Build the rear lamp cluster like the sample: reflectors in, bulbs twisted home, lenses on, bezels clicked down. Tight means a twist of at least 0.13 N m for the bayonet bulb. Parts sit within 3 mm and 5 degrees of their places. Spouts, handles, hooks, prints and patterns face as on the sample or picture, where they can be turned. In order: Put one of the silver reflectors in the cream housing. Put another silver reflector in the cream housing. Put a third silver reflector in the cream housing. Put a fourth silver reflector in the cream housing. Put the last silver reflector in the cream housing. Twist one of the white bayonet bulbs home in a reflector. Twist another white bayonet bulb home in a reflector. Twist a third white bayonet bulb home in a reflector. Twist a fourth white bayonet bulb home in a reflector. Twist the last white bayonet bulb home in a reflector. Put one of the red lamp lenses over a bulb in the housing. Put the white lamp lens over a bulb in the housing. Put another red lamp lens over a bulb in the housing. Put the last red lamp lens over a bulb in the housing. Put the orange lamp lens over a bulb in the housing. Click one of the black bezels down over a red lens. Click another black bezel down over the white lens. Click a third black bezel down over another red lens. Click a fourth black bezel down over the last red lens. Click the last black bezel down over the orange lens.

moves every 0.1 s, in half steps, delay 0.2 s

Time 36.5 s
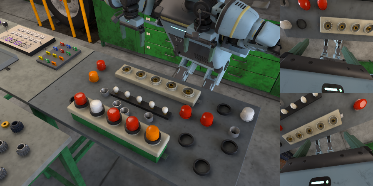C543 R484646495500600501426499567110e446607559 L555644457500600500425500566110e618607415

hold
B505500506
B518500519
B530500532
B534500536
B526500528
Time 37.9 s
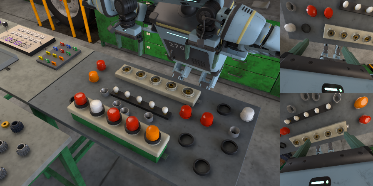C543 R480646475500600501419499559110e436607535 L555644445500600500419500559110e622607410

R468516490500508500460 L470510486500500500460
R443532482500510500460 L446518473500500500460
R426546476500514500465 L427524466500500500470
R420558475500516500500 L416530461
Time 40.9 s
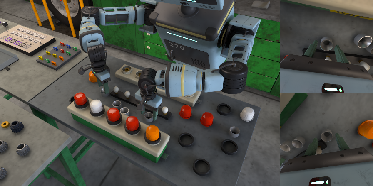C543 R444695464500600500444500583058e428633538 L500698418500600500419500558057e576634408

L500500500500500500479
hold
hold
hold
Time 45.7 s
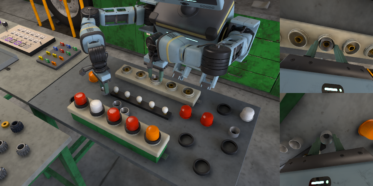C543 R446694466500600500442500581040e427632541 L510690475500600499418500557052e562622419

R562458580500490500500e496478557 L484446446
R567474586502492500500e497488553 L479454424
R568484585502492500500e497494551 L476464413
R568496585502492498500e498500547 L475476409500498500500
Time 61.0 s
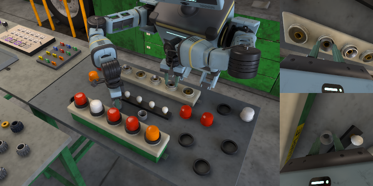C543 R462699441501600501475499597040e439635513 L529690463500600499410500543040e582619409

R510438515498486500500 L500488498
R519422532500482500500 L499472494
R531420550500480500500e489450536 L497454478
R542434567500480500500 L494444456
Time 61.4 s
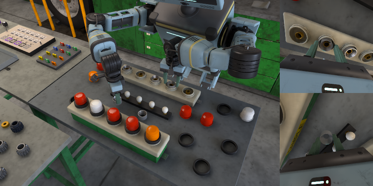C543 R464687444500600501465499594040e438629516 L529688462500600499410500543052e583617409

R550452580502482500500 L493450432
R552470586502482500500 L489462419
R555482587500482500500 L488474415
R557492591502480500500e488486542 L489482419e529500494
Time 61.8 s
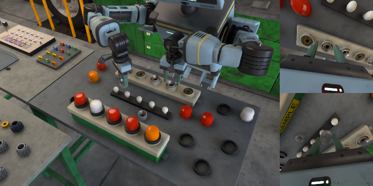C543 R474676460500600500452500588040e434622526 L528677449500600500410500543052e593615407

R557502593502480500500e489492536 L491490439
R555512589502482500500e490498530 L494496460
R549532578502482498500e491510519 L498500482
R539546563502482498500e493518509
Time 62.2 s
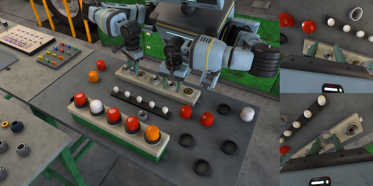C543 R486676480499600500440499580040e432620534 L526675435500600500410500543052e598616406

R523548537500484500500e492520503
R508540511500488500500
R502522500
R500508498
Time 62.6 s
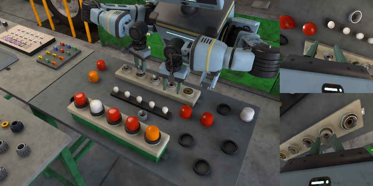C543 R492685489500600500431500572040e431624534 L526675434500600500410500543052e598616406

hold
hold
hold
R498502500
R498506500
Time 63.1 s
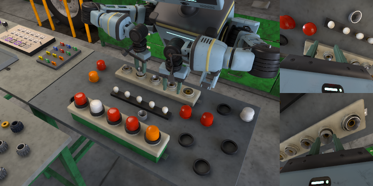C543 R492686489500600500430500572040e430625534 L526675434500600499410500543052e598616406

R498510500
R500512500
R500516500
R500518500
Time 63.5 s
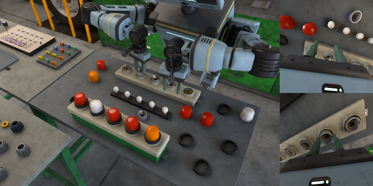C543 R491688489500600501430500572040e430626534 L526675434500600499410500543052e598616406

R500516500
R500512500
hold
hold
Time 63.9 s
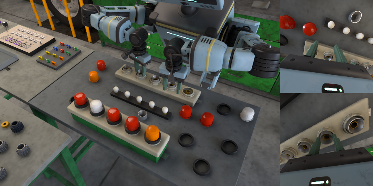C543 R491691489500600500430500572040e430628534 L526675434500600499410500543052e598616406

R500502500500500500512 L483502492500500500506
R500496500 L464506485
R500484500 L438514476
R500468498 L417522467
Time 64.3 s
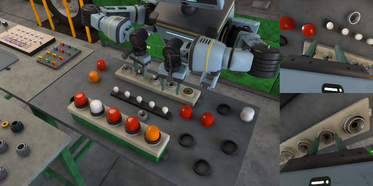C543 R491691489500600500430499572052e430628534 L522675433500600500410500543058e595617406

R501448492500498500500e505468503 L404530465
R502432486e510458499 L404538465
R501442482 L414550466498500500500
R502464484 L429560472
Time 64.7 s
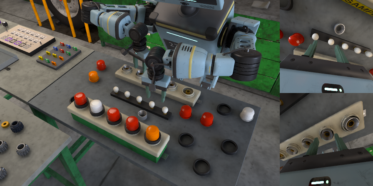C543 R492680487500600500430500571052e431622534 L503681426501600500410501543058e578622410

R503486490 L455558484
R499496496 L481544493e482516504
L497524496e498508500
Le500500498
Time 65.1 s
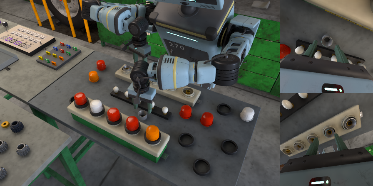C543 R492676484500600501430499571052e432619533 L493693421501600499410501543058e569629413

hold
R500500500
hold
L500500500
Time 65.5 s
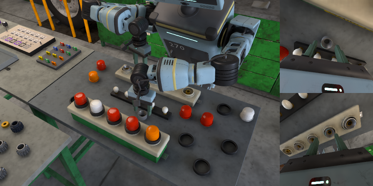C543 R492675485500600500430499571052e432620533 L493694421501600499410501543058e569629413

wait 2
L500506500
L498514502
L498518502
L498520500
L500516500
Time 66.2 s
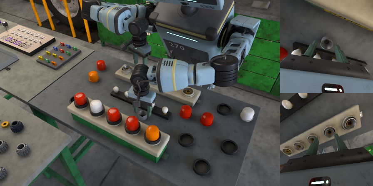C543 R492676485500600500430499571052e432620533 L493696422501600499410501543058e569630413

L500508500
L500502500
L500500500500500500479
hold
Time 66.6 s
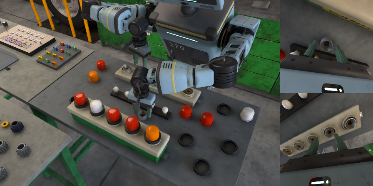C543 R492676485500600500430499571052e432620533 L493699422501600499410501543058e568632413

hold
hold
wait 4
L500482500
L502462500
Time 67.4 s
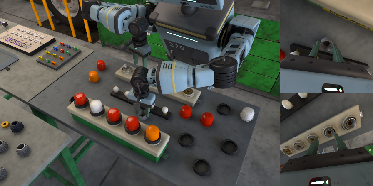C543 R492676485500600501430499571052e432620533 L493698422501600499410501543040e568632413

L511434505
L524416513
L550422525e543448490
L578444540e562452483
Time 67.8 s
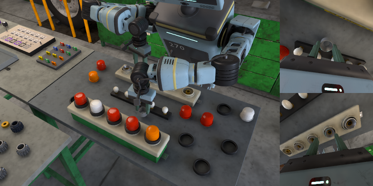C543 R492676484500600501430499571052e432620533 L494688422500600499410501543040e572625412

L593466548
R502498498500500500490 L598480551
R501492490500506500500 L600494551
R499484476500512500500 L602502550e569490486
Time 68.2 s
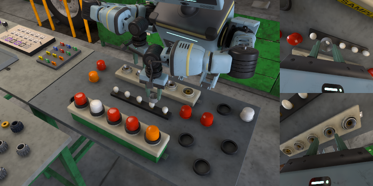C543 R492675485500600500430499571052e432620533 L511677431500600498410500543040e587617408

R496484446500516500500 L602510550e569492488
R495488420500520500500 L600516551e565496491
R493500406500522500500 L598524549e559506492
R492508402500522500500 L587530546e550508493
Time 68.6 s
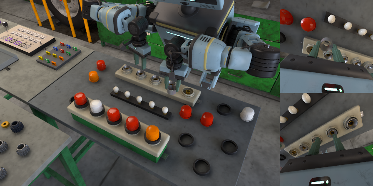C543 R491673476500600501437499578042e436618526 L533677442500600498410500543040e602616406

R492518402498524500500 L557534532
R493528404498524500500 L528532514
R494544414500522500500 L509522505
R495554432498522500500e528522454 L502508502502500500500
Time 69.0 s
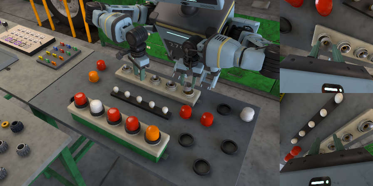C543 R490675455500600501452499588042e442620512 L548683450500600498410501543040e609618404

R497548462498518500500
R498536486498514500500
R500520498
hold
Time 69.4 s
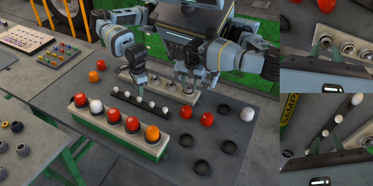C543 R489685443500600501465499594042e446624506 L549685451500600499410500543040e609619404

R500502500
hold
hold
hold
R500512500 L500504498
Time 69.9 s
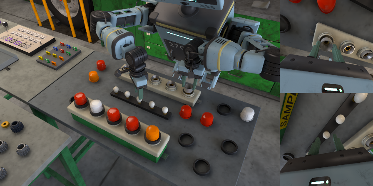C543 R489687443500600500467500594042e446625506 L549685451500600499410501543040e609619404

R502524500 L499508496
R502534500 L499510496
R500534500 L500510498
R500526500 L500514500
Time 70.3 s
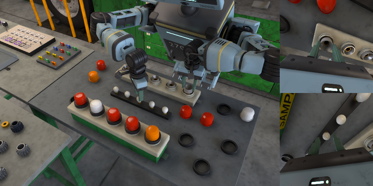C543 R489691443500600500467500594042e446627505 L549687450500600499410501543040e609620404

R500514500500500500478 L500518502
L500518500
R500502500 L500512500
hold
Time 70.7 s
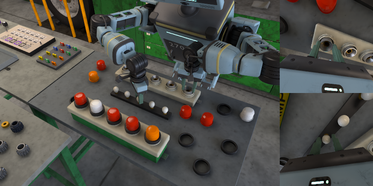C543 R489695443500600501467499594025e446629505 L549690450500600499410501543040e608622403

L500504500
hold
hold
R500486500500486500500 L500502500500500500512
R500470502500468500500 L500500500
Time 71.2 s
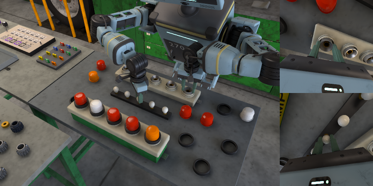C543 R489695443500600500467500594024e446629505 L549690450500600499410501543040e608622403

R502448516500450500500 L500494498500508500500
R503436538500438502500 L497484496500518500500
R503440562500432502500e478466542 L488472490500526500500
R505452580502432500500 L477464481500532500500
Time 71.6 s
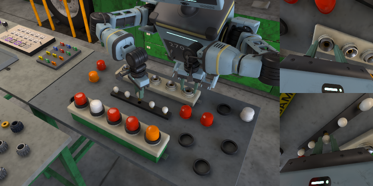C543 R490685447499600500437500577024e444625508 L548689450500600499413501549052e608621403

R505466590502432500500 L461468467500534500500
R505478596502432500500 L451476456500536500490e486494502
R506486598502432500500 L447482451500536500500e480494503
R506492598502434500500 L445486451498536500500
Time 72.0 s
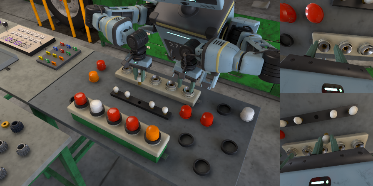C543 R491677466499600500406499535024e437622520 L541682443500600499428501569051e607620404

R505502594502434500500 L445492451498536500500
R504514584502434500500e481510549 L444498449500536500500
R504524554502444500500 L444502447500534500500
R501526522502460500500 L447506451498534500500
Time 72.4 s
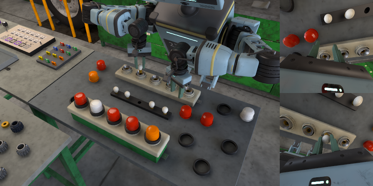C543 R492677486499600500401499485024e431623533 L529680432501600500449501586042e601621404

R501518504500478500500 L454516458498536500500
L465522469500536500500
R500500500500500500500 L481524482500528502500
L493520495498520502500
